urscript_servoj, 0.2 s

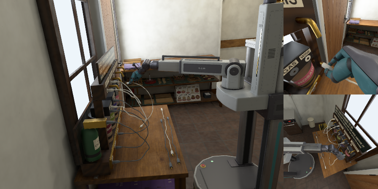R joints 21 92 139 -19 -48 82, 776 -298 296, 60 15 -79, 15 -99 -7, 0, tips 19 36 121, 17 61 122, 7 32 70, -8 28 64, -17 31 56. Torso joints 686. Base. Camera 657 1387 798, 2 -94 -34, -100 1 -8
servoj([0.3624, 1.6127, 0.139, -0.3336, -0.8354, 1.4321])
rq_move(255)
set_thumb([0.019, 0.036, 0.121])
set_index([0.017, 0.061, 0.122])
set_middle([0.007, 0.032, 0.070])
set_ring([-0.008, 0.028, 0.064])
set_little([-0.017, 0.031, 0.056])
set_torso([0.686])
set_base([0.000, 0.000, 0.0000])

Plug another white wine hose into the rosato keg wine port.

servoj([0.3474, 1.6090, 0.160, -0.3209, -0.8302, 1.4265])
set_thumb([0.020, 0.053, 0.114])
set_index([0.019, 0.043, 0.116])
set_ring([-0.009, 0.029, 0.062])
set_little([-0.016, 0.031, 0.057])
set_base([0.000, 0.000, 0.0001])
